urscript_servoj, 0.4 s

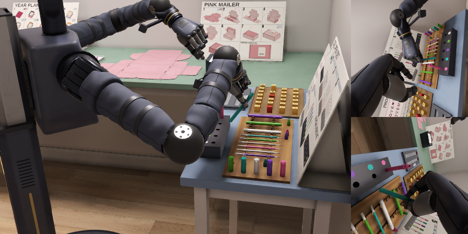R joints 47 63 -32 116 79 -67 -41, 537 -268 111, 47 -15 -87, 31 95 1, 0, tips 15 37 124, 16 57 125, 7 45 63, -10 42 56, -22 42 51. L joints 95 28 -74 109 83 -52 -11, 491 -79 226, 43 -23 -87, 3 97 -23, 9, tips 15 -30 124, 15 -63 125, 6 -44 74, -10 -40 66, -21 -39 60. Torso joints 560. Base. Camera -205 -1308 615, 40 83 -39, 89 -45 -5
servoj([0.8236, 1.1075, -0.5604, 2.0194, 1.3822, -1.1700, -0.7143]) # right
rq_move(255) # right
set_thumb([0.015, 0.037, 0.124]) # right
set_index([0.016, 0.057, 0.125]) # right
set_middle([0.007, 0.045, 0.063]) # right
set_ring([-0.010, 0.042, 0.056]) # right
set_little([-0.022, 0.042, 0.051]) # right
servoj([1.6615, 0.4824, -1.2975, 1.8994, 1.4559, -0.9026, -0.1879]) # left
rq_move(231) # left
set_thumb([0.015, -0.030, 0.124]) # left
set_index([0.015, -0.063, 0.125]) # left
set_middle([0.006, -0.044, 0.074]) # left
set_ring([-0.010, -0.040, 0.066]) # left
set_little([-0.021, -0.039, 0.060]) # left
set_torso([0.560])
set_base([0.000, 0.000, 0.0000])

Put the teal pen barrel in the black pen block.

servoj([0.6633, 1.2629, -0.4805, 2.2310, 1.3258, -0.9257, -0.8050]) # right
rq_move(253) # right
set_thumb([0.017, 0.049, 0.119]) # right
set_index([0.018, 0.046, 0.121]) # right
set_little([-0.021, 0.041, 0.051]) # right
servoj([1.6618, 0.4825, -1.2976, 1.8997, 1.4549, -0.9026, -0.1873]) # left
set_thumb([0.015, -0.029, 0.124]) # left
set_index([0.015, -0.064, 0.125]) # left
set_ring([-0.010, -0.040, 0.065]) # left
set_little([-0.021, -0.039, 0.059]) # left
set_base([0.000, 0.000, 0.0004])
